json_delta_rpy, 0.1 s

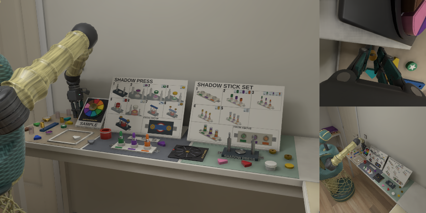R 664 346 36, 4 -9 -99, -90 -44 1, 19. Base. Camera -273 -1293 584, 67 69 -27, 71 -70 -1

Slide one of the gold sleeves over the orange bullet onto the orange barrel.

{"arm": {"position": {"x": -3.8, "y": -1.6, "z": 11.8}, "rotation": {"roll": 0.0, "pitch": 0.0, "yaw": 0.3}, "grip": 0.10}}
